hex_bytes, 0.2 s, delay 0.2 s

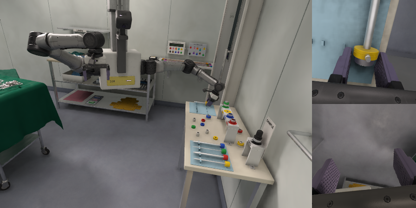R -272 280 850, 0 100 0, -94 0 -33, 94. L 509 640 1425, -35 93 6, 16 0 99, 42. Base. Camera 1464, 3 43 90, 100 -7 0

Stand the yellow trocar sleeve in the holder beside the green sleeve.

800800800800800800000800800800800800800FB2800800800
